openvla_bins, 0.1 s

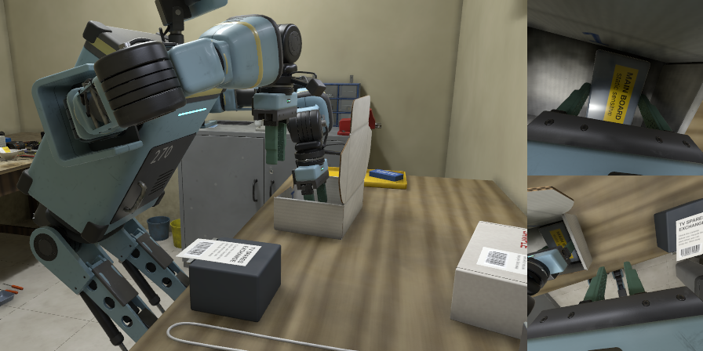R 24 -37 830, -1 97 22, -38 20 -90, 32. L 129 90 1010, 16 97 17, -38 22 -90, 84. Base. Camera 353, 0 -97 -24

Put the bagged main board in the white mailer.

128 128 128 128 128 128 73 128 128 128 128 128 128 230 128 128 128
